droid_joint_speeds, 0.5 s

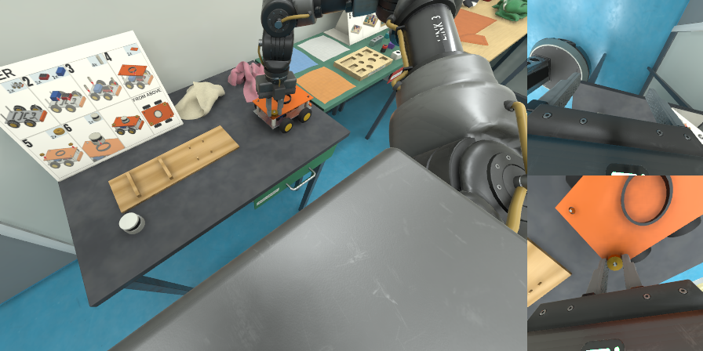R joints 111 47 -121 98 -73 12 -18, 526 -386 870, 0 0 -100, -38 -93 0, 24. L joints 135 52 -132 116 -74 21 -118, 450 400 962, 0 0 -100, 100 9 0, 110. Torso joints 643. Base. Head -36 58. Camera 106 -40 1325, 44 -31 -84, -58 -81 0

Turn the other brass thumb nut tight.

[-0.04, 0.02, 0.08, 0.00, -0.06, -0.03, 0.58, 1.00, 0.00, 0.00, 0.00, 0.00, 0.00, 0.00, 0.00, 0.00, 0.000, 0.000, 0.000, 0.000, 0.00, 0.00]
